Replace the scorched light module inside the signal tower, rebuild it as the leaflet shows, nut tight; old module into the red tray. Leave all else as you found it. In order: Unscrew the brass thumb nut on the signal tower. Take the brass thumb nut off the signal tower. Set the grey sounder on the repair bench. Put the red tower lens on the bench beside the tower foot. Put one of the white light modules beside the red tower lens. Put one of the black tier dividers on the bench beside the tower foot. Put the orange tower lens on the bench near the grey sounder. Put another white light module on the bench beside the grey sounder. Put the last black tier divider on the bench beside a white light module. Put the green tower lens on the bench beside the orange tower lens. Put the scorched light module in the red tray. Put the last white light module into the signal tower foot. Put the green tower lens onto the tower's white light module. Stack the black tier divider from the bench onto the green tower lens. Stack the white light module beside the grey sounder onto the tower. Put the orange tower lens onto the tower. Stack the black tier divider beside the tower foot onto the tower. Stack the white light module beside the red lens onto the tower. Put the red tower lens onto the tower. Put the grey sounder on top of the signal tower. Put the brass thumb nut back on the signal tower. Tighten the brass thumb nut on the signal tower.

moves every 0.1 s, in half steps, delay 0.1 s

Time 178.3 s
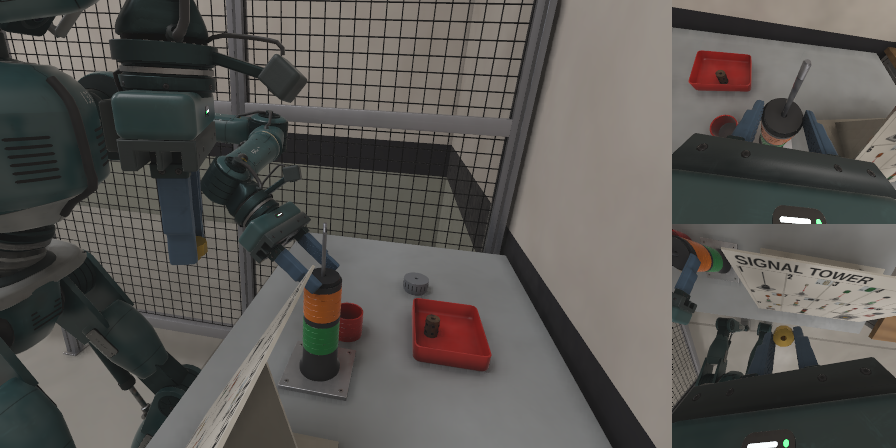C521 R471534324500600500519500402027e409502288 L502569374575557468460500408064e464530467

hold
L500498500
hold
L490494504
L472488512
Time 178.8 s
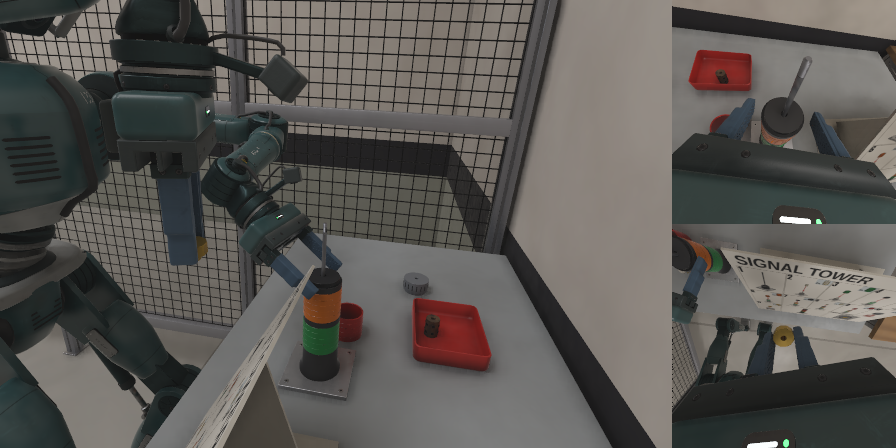C521 R471534324500600500519500402027e409502288 L501569375575557468460500408078e464530467

L454480521e500484518
L442478531500498500500
L449496541500494500500
L467530553500490500500
L487562562500486502468
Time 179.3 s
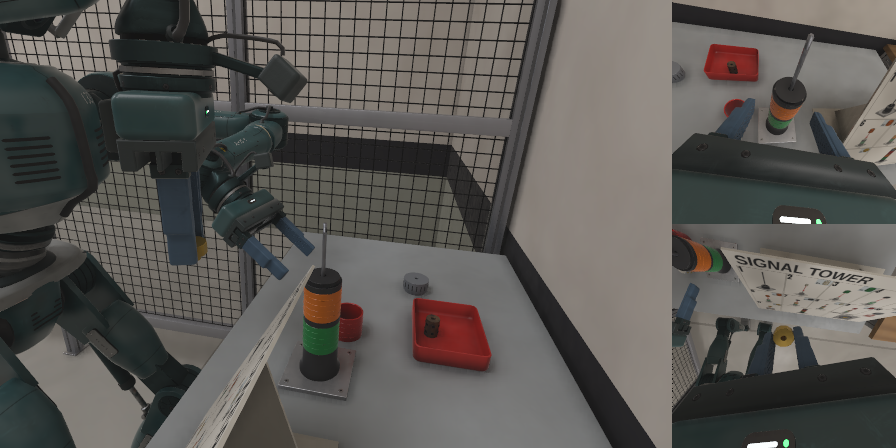C521 R471534324500600500519500402027e409503288 L489568384577557470464500407078e463529473

L501580568500484502500
L507588570500482500500
L509590570500482500500
L507580560500484500500
L505560546500490500500
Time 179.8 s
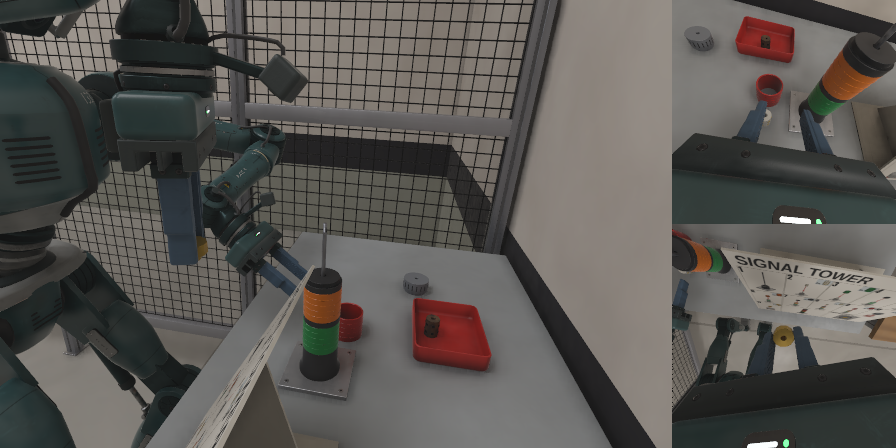C521 R471534324500600500519500402027e409503288 L491590402580558482478500402046e459541483

L504536528500494500500
L502514512
hold
hold
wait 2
L512514496
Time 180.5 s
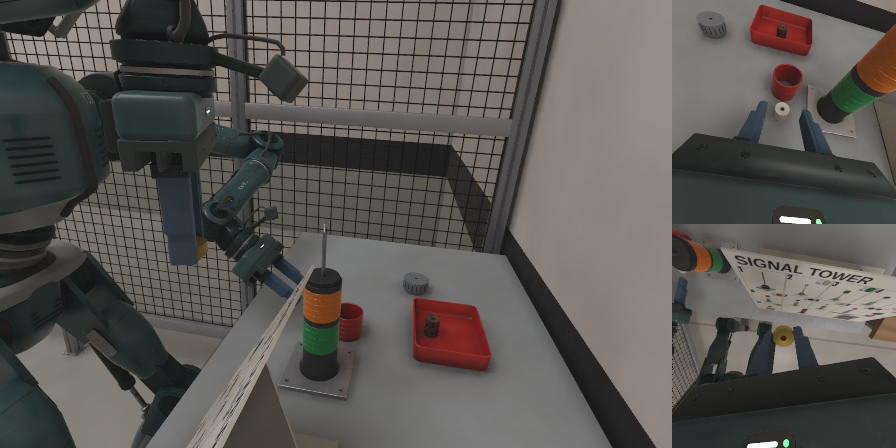C521 R471534324500600500519500402027e409503288 L491595405580557484481500402046e458543485

L524528494
L530544494
L530552494
L524550496
L518540496
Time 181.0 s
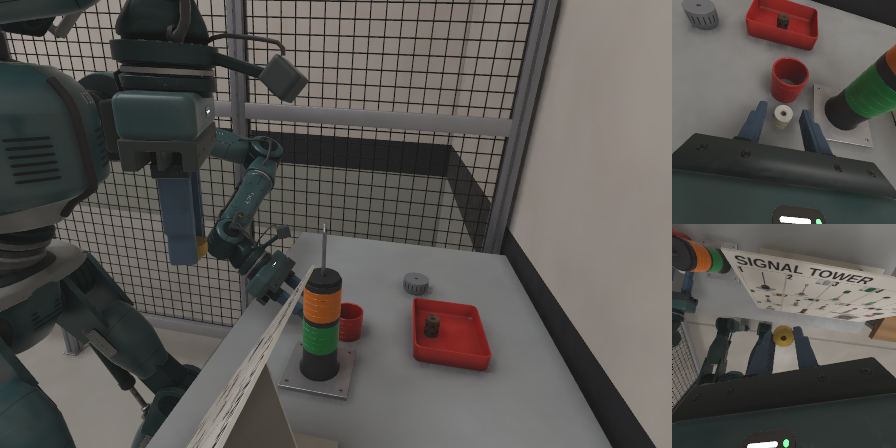C521 R471534324500600500519500402027e409503288 L498606404580557484481500402046e457548483

L508524498
L502508500
hold
L500498500500500500467
L500500500
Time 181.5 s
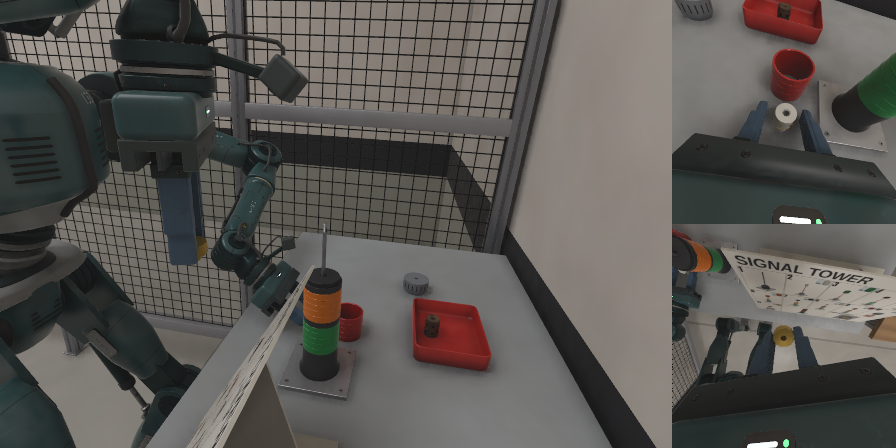C521 R471534324500600500519500402027e409503288 L499609404580557484481500402044e457549482

hold
hold
hold
hold
L500498500
L500482500e506482500
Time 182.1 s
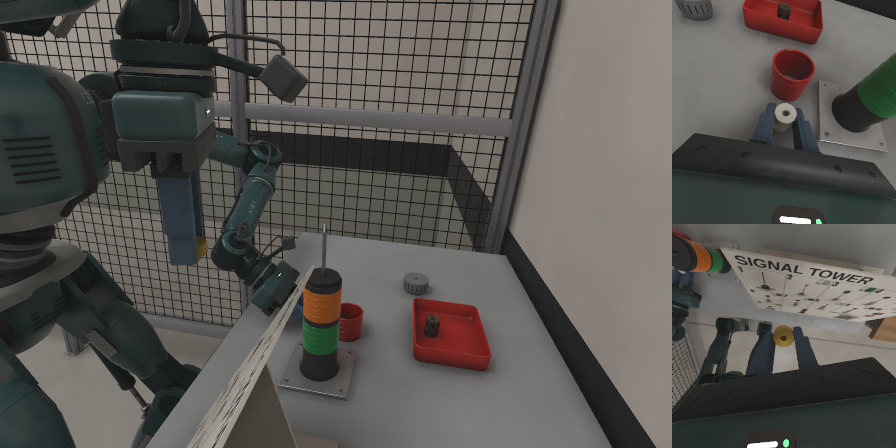C521 R471534324500600500519500402027e409503288 L499609404580557484481500402024e457549482

L500462500e508474504
L502434500
L502414500
L502402498
L502402494500502500500
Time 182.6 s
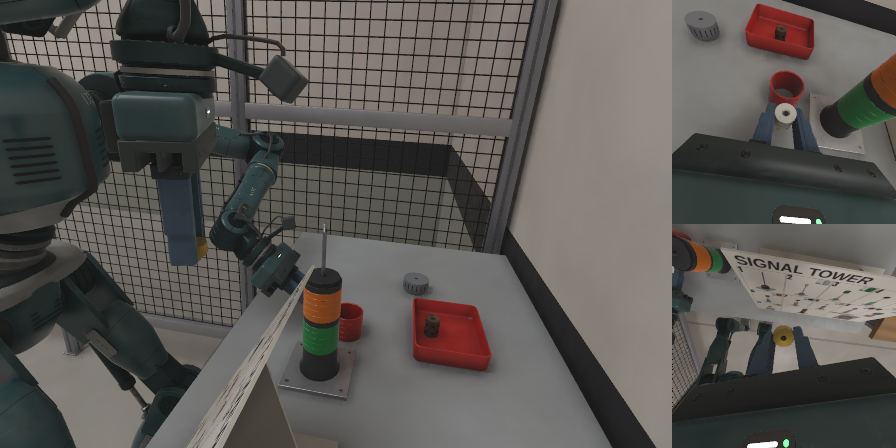C521 R471534324500600500519500402027e409503288 L499593404580558484481500402024e459539485

L506400490500506500500
L506400484500510500500
L506400480500512500500
L506402478500512500500
L508402476500512500500
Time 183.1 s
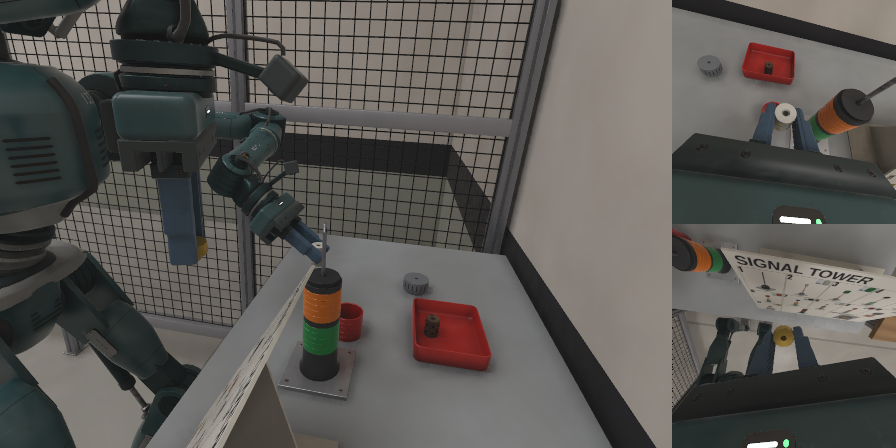C521 R471534324500600500519500402027e409503288 L500566400579558478473500404024e460525487

L508404476500512498500e500444496
L508404476500514498500
R500500500 L506410478500512500500
L504432484500510500500
L504452488500506500500
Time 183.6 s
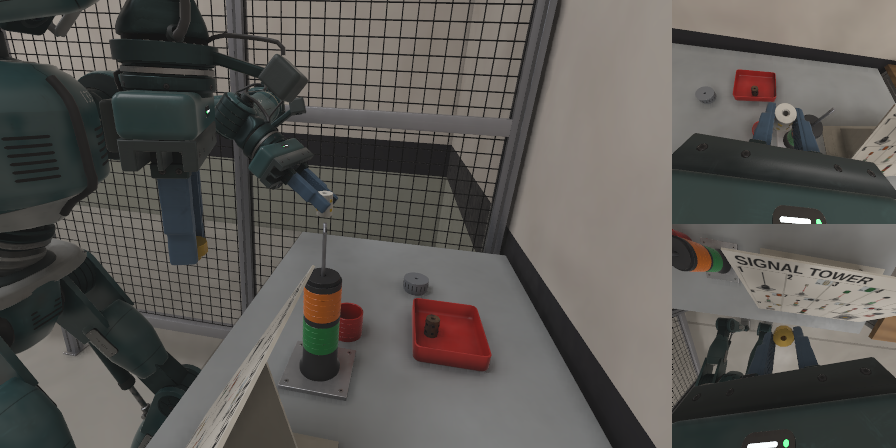C521 R471534324500600500519500402027e409502288 L502542394576557470463500407024e460513486

L502476494500504500500
hold
L502500500
hold
L500500500
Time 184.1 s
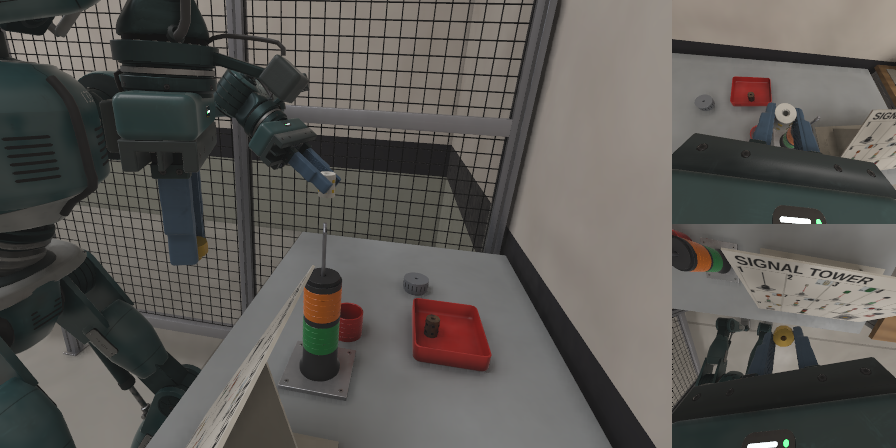C521 R471534324500600500519500402027e409502288 L502537393575557467460500408024e459511486

hold
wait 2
L500500484
L501500464
L501500440
L501502426
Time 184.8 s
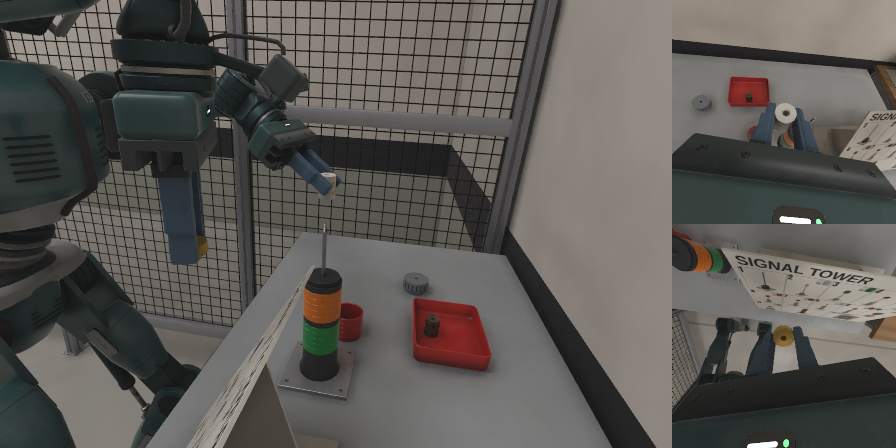C521 R471534324500600500519500402027e409502288 L502537388575557468460500408024e461511478

L501506430
L501510446
L500518472
L498524490
L500526500
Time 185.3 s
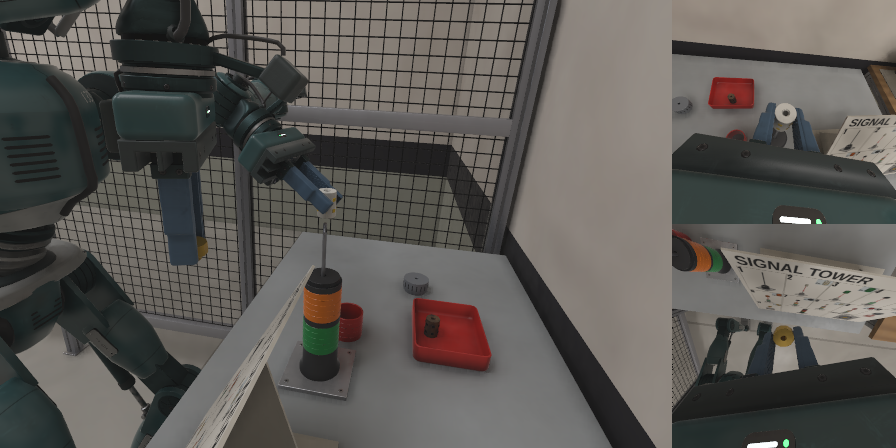C521 R471534324500600500519500402027e409502288 L503540374575558468461500408024e463512467

L500524500
L500516500
hold
hold
L500516500
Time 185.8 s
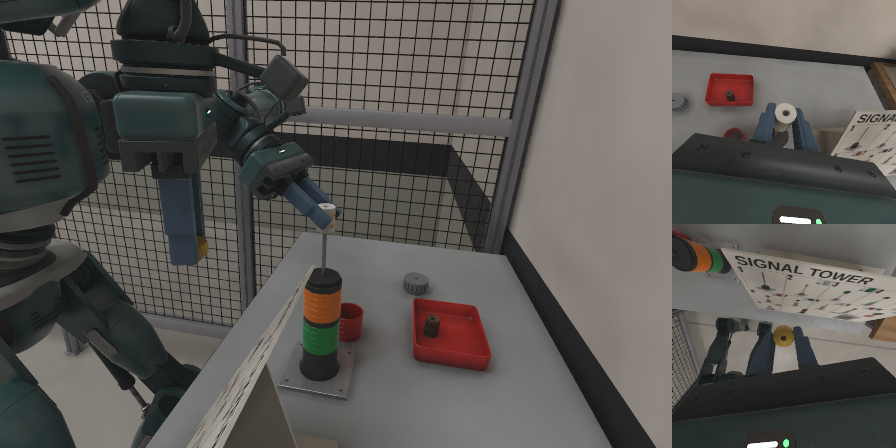C521 R471534324500600500519500402027e409502288 L503544374575557468460500408024e464514467

L500536500
L500556500
L500568500
L500560500
L500544500
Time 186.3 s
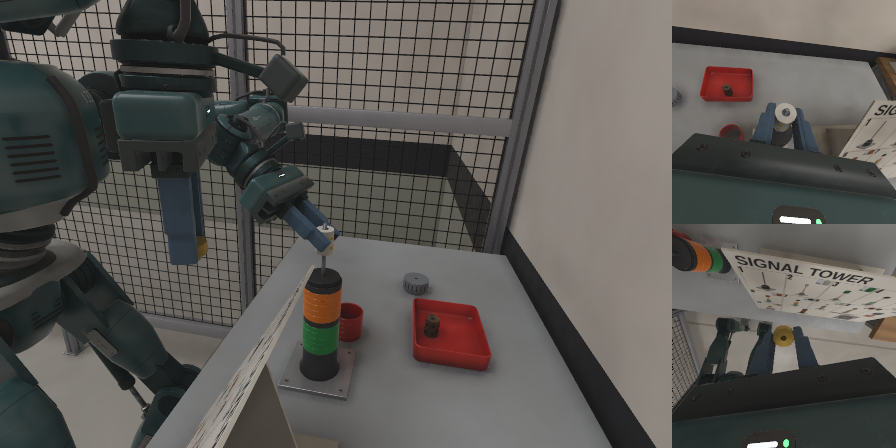C521 R471534324500600500519500402027e409502288 L503557374575557468460500408024e464522467

L498532500
L498526500
L500514500
hold
L500506500
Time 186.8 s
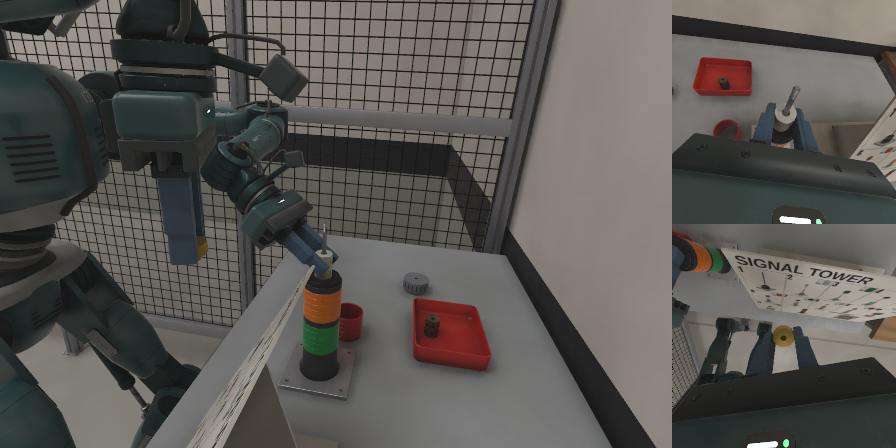C521 R471534324500600500519500402027e409502288 L503563374576557468461500408024e464524467

hold
L500506500500500502522
hold
hold
L500498500
hold
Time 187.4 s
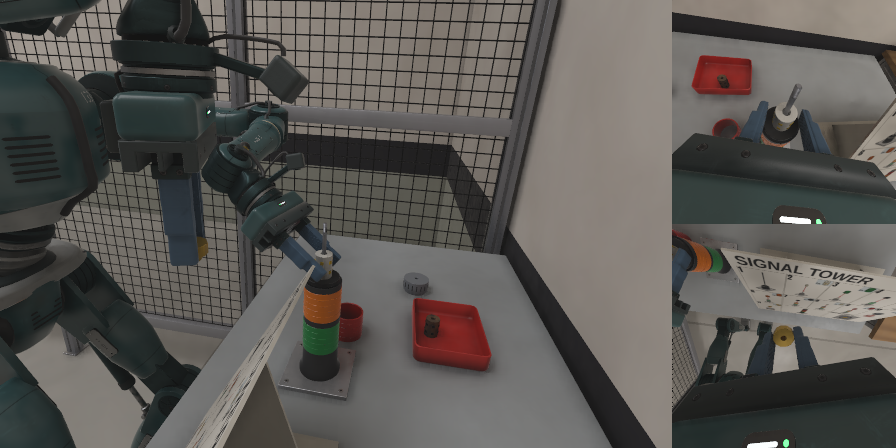C521 R471534324500600500519500402027e409502288 L503564374575558468461500408046e464525467

hold
L498498502
L484492508e500488504
L466484515
L450478523
L446478531
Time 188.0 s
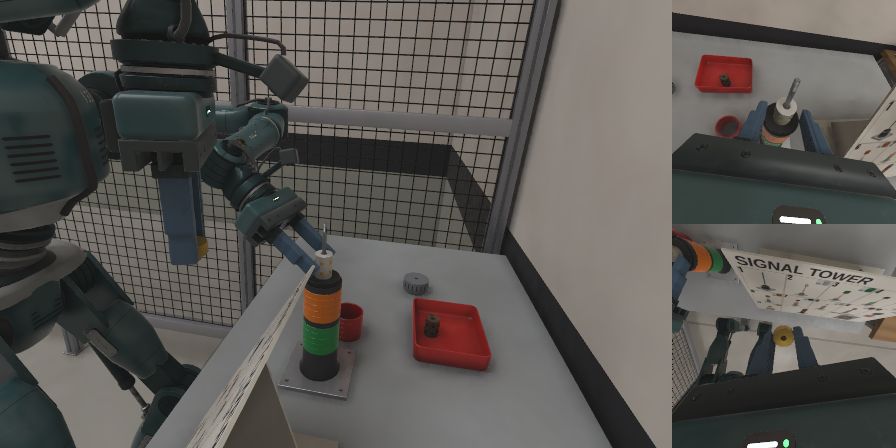C521 R471534324500600500519500402027e409502288 L498561376575558467460500408046e464522469

L465496543
L491520558500498500532
L517544570
L533558575500498500500
L541570567500498500500
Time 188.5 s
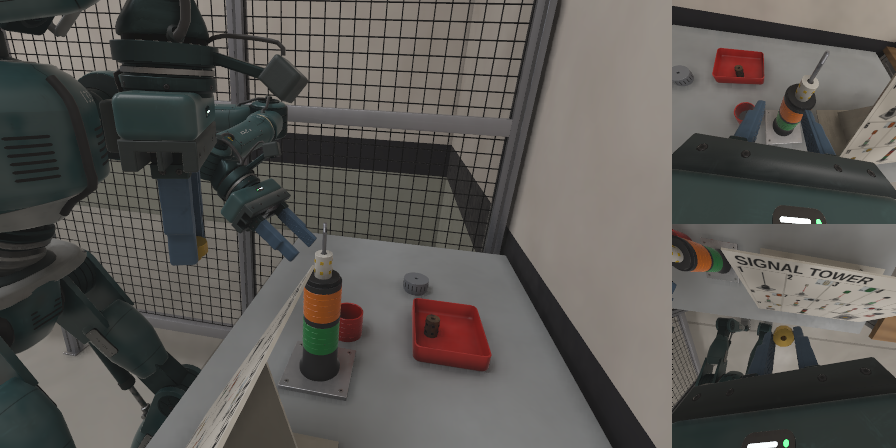C521 R471534324500600500519500402027e409502288 L494565391575557468461500408060e461525484

L543580557502496500500
L545586543
L542586529500498500500
L532570516500498500500
L522548508
